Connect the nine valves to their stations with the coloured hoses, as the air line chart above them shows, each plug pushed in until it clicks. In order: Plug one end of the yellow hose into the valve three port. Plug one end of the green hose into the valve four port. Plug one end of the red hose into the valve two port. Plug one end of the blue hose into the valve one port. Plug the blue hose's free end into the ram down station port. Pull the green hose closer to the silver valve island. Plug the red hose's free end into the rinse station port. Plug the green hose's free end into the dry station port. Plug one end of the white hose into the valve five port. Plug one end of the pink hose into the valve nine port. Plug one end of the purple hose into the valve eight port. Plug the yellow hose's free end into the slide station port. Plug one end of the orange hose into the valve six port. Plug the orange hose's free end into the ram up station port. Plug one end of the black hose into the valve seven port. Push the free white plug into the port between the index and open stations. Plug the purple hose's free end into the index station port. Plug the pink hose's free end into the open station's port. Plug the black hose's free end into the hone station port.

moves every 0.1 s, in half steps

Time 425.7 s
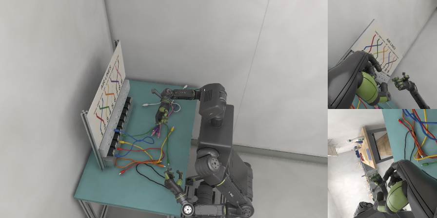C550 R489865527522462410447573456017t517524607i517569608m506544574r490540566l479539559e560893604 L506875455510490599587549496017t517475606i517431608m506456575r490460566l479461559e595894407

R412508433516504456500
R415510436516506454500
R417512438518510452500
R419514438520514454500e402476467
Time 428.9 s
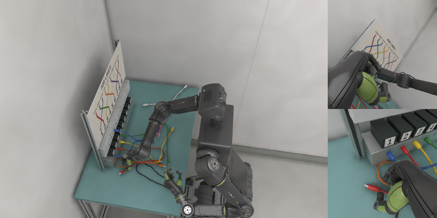C550 R430929487468588465446514583017t517524607i517569608m506544574r490540566l479539559e491867550 L505875454510490599587549496017t517475606i517431608m506456575r490460566l479461559e595894407

R501508496525498516500e508524466
R502502500514500510500
R502500500
hold
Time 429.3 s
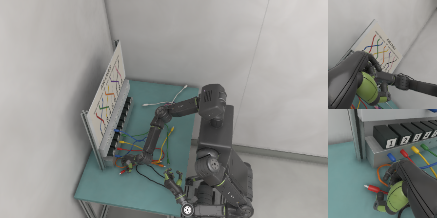C550 R430930487462589475445500584017t517524607i517569608m506544574r490540566l479539559e492870545 L505875454510490599587549496017t517475606i517431608m506456575r490460566l479461559e595894407

hold
hold
hold
R498506498502498498500t500501500i500499500
R491514496505498493500
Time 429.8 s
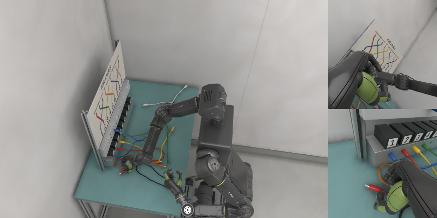C550 R429932486463590475445500583017t517525607i517569608m506544574r490540566l479539559e492870545 L505875454510490599587549496017t517475606i517431608m506456575r490460566l479461559e595894407

R488522492504500491500
R488524492505500493500
R493526495503498495500
R498524498
